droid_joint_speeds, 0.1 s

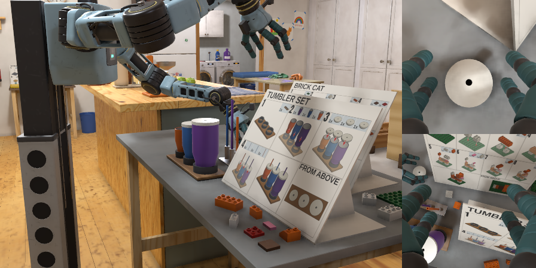R joints 84 51 -61 99 -98 78 -79, 585 -172 377, 49 35 -80, 58 -82 0, 84, tips 19 -50 131, 19 51 131, -19 50 131, -19 -50 131. L joints 37 33 -54 82 -138 45 -80, 607 130 36, 56 -32 -77, -49 -87 1, 82, tips 18 49 131, 19 -49 131, -19 -49 131, -19 49 131. Torso joints 729. Base. Camera 323 -1316 386, 6 98 -21, 100 -6 -1

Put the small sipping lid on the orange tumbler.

[0.00, 0.00, 0.00, 0.00, 0.00, 0.00, 0.00, 0.24, 0.000, 0.000, 0.000, 0.000, 0.000, 0.000, 0.000, 0.000, 0.000, 0.000, 0.000, 0.000, 0.00, 0.00, 0.00, 0.00, 0.00, 0.00, 0.00, 0.27, 0.000, 0.000, 0.000, 0.000, 0.000, 0.000, 0.000, 0.000, 0.000, 0.000, 0.000, 0.000, 0.000, 0.000, 0.000, 0.00]
